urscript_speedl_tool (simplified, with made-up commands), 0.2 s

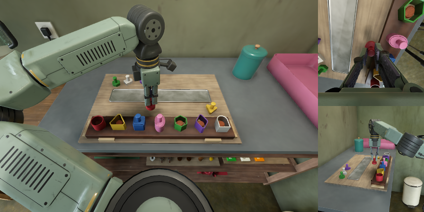R -32 370 350, 0 100 0, 25 0 -97, 17. Base. Head 0 50. Camera 1298, 0 76 65, 100 0 0

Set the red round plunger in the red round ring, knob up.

speedl(in_tool([-0.173, 0.013, -0.081, 0.00, 0.00, 0.00]), a=5)
rq_move(224)
set_base([0.000, 0.000, 0.00])
set_head([0.00, 0.00])
